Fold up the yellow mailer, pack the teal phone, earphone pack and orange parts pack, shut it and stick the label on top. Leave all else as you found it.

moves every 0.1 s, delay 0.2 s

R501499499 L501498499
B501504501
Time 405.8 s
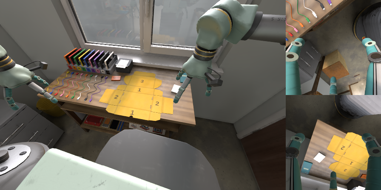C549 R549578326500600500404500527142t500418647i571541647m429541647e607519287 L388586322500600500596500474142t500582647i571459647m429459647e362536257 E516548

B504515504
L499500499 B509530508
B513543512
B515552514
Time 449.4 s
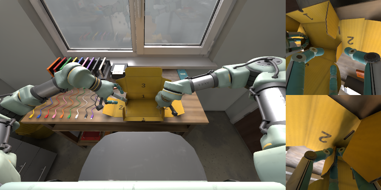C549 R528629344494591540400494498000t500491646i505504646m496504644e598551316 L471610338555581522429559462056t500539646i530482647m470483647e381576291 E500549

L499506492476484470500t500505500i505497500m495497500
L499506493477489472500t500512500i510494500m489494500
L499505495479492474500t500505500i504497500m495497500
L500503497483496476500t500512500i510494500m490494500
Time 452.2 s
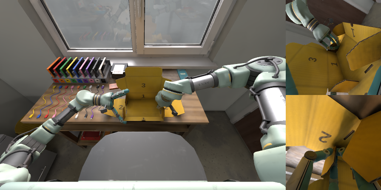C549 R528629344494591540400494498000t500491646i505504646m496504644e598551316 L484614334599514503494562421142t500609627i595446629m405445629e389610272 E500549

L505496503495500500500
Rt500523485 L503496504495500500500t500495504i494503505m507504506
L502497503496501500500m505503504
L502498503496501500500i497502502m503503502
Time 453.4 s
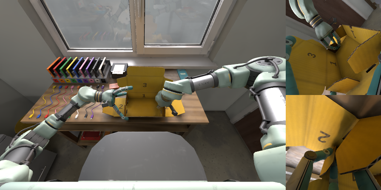C549 R528629344494591540400494498000t500491646i505504646m496504644e598551315 L485612337599514500492551414142t500601633i582453639m415450636e391609276 E500549

L498500504t501489507i492505504m507506505
L498500504t501489506i492505503m507506504
L499500503t501483509i487507506m512509507
L500501502500499499500t501482509i487507505m513510507
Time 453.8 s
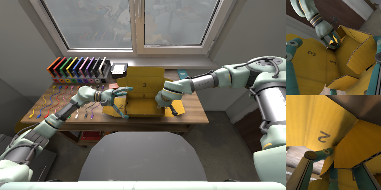C549 R528629344494591540400494498000t500491646i505504646m496504644e598551315 L484613338599515500492550413142t500595637i572458643m421455640e391608277 E500549

L501501501t501482508i488507505m514510507
L502501500t501478509i484509505m520514509
L502501499t501477508i485509504m520515508
Lt501476508i486508503m521518508
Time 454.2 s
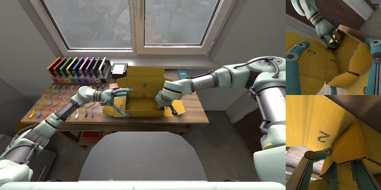C549 R528629344494591540400494498000t500491646i505504646m496504644e598551315 L483614339599514500493549413142t500586643i559466649m429458644e391608277 E500549

R501503498 L503500500t501477507i490506502m522520508
Lt501482506i500500501m515519507
Lt501486505i510495499m508516506
Lt502489504i515491498m504514504
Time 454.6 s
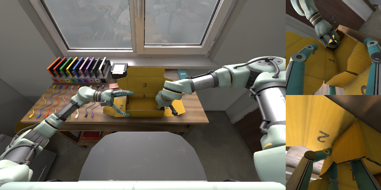C549 R529629344494591540400495499000t500491646i505504646m495504644e598551315 L483614338599514499492548413129t500585645i544475653m431455645e391608277 E500549

Lt502490504i516491497m502511504
Lt501491504i513492497m503509503
Rt500512494i485491490m513492491 Lt501492504i511494497m503506503
Rt500499500i499500500m501500500 L503500500t501492504m504506503
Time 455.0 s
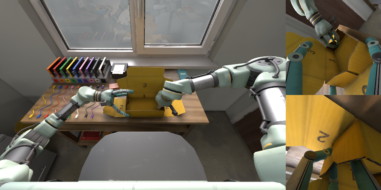C549 R529629344494591540400495499000t500491646i505504646m495504644e598551315 L483614339599514499492549413142t500588643i559466651m426456644e391608277 E500549

R500498498500500500500t500499500i501501500m499501500 L503501500t501489505i501500500m506508504
R499489498502498500500t500498500i502501500m498501500 L503502500t501484506i492504502m512511506
R499473498499498501500t500501499i500500499m501500499 L502502500t501479507i483509504m519516508
R500454497493498502500t500500499i501500499m500500499e508469494 Lt501478507i481511504m522518508
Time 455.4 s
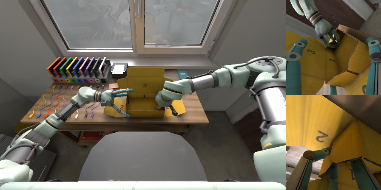C549 R528629344494591540400494498003t500488647i507505647m493505645e598551315 L483614339599514500493549413142t500588644i566462649m426456644e391609277 E500549

R498443497492499505500t500494499i508504500m494503500e511464491 Lt501481506i486508502m521520508
R493440498497499507500t500492499i510504500m492504501 Lt501482505i493504500m518522507
R487444501505500509500t500501500i502500500m499500501 Lt501484505i499501500m515522507
R480448504512502511500t500505500m501499501 Lt501486504i505497499m511520506
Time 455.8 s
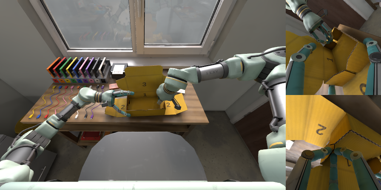C549 R528615343490593535400491497010t500485646i510507646m491506645e600543313 L483615339599514500493549413132t500584646i547473653m431453645e392609276 E500549

R477455508514503510500t500504501m502498501 Lt502490504i511494499m506518505
R478465510513503509500t500504500i496498500m503498500 Lt501491504i514492498m503514504
R484476516510502506500t500504500i497498500m503498500e494502504 Lt501492503i513492497m503511503
R491487524t500505500i497498500m504498500e497509504 Lt501492503i511494497m504508503
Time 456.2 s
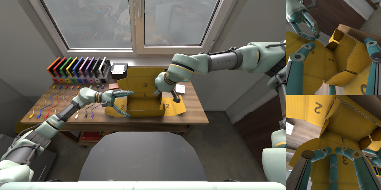C549 R521597345480586546402480497010t500486646i511507646m490506646e602536312 L483615339599514500494549413138t500586645i553469652m429455645e391609276 E500549

R497495533t500504500i496497500m503498500e495513505 Lt501490504i502499499m509511505
R499500539t500504500m503498500e495511505 Lt501485505i493504501m515514507
R500505540t500505500i496498500m503498500 Lt501483506i488507503m519517508
R500509539t500502499i497498498m502498499 Lt501483505i488507502m521519508
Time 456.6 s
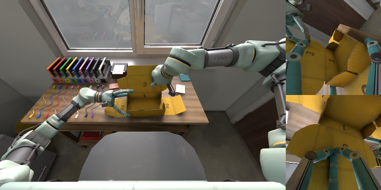C549 R517593354478582552403476497001t500491647i508505647m494504646e600537313 L483615339599514501494549413142t500586645i563464650m426455644e392609276 E500549

R500510531t500504498i494497497m504496498 Lt501486504
R500508520t500504497i493496496m504495497 Lt501488504i497502501
R501503505t500512494i484491490m514490491 Lt501489503i501500500m519519508
R501497491t500519488i475486481m523485481 Lt501491503i504498500m516518508
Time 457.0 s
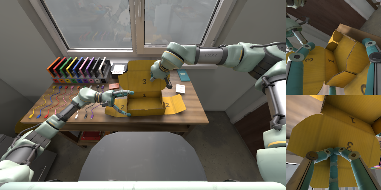C549 R517596367478583552403476497000t500493647i508504647m495504647e597541315 L483615339599514501494549413135t500582646i550471652m427454644e392609276 E500549

R501491474t500524484i470483474m529482474 Lt501491503i504497499
R501486457 Lt501491503i505497499m514517507
R508489453499499501500m528483475e518490489 Lt501492503i506496499m512515507
R518498462497497503500i471484475 Lt501492503i507496498m510513506
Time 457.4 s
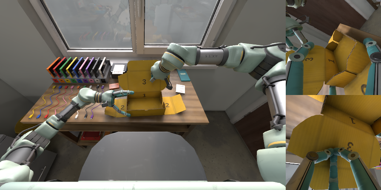C549 R517595363478582552403476497000t500494646i506503646m496503646e597541314 L483615339599514501494549413139t500584645i554469652m427455644e391609276 E500549

R534511474494495506500t500521486i473485478m525484478 Lt501492503i507496498m507511505
R548519480492493509500t500511493i485492489m514491489 Lt501490503i502499499m510513505
R558522481490492512500t500496499i501501498m497500498 Lt501490504
R563522481489491513500t500491501i507504501m492504501e564528439 Lt501491504
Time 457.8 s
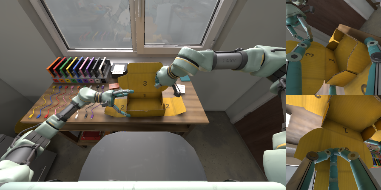C549 R524595351472583548404472494000t500494646i506503646m496504646e606540310 L483615339599514501494549413142t500586644i561465650m427455645e392609276 E500549

R563523482487492514500t500491501i507505501m492504501e555523439 Lt501491504m509513505
R563525484486492516500t500491501i508505501m491505501e544521441 Lt501489504i498501500m509514505
R560530486483492518500t500493500i507504500m493504500e532522451 Lt501489504i498501501
R557535488481492522500t500492500i507504500m492504500 L500499499t502486505i494504502m513516506
